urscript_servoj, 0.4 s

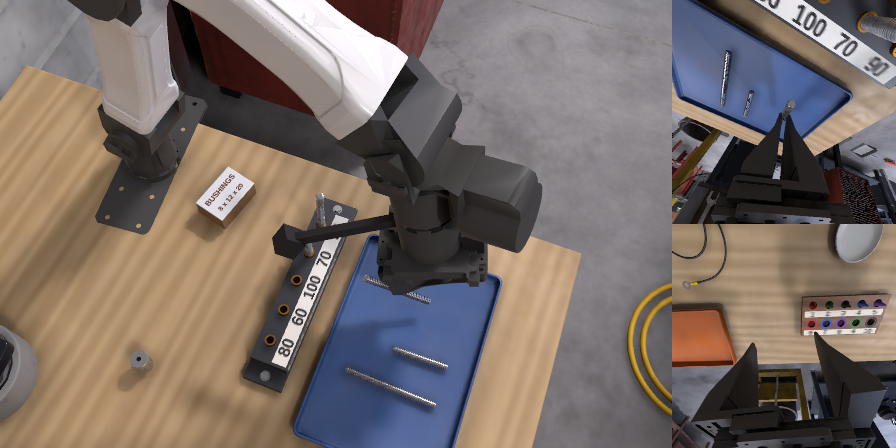R joints 1 29 70 85 89 -3, 399 -294 118, -6 1 -100, -8 100 1, 75. L joints 12 12 107 46 87 23, 392 205 52, 25 -10 -96, -16 98 -14, 7. Camera 400 -49 723, -12 41 -90, 96 28 0
servoj([0.0201, 0.4984, 1.2255, 1.4777, 1.5620, -0.0594]) # right
rq_move(0) # right
servoj([0.2092, 0.2132, 1.8593, 0.8033, 1.5261, 0.3944]) # left
rq_move(232) # left

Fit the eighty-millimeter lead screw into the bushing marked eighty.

servoj([0.2017, 0.2965, 1.7196, 1.0663, 1.3838, 0.4786]) # left
rq_move(255) # left
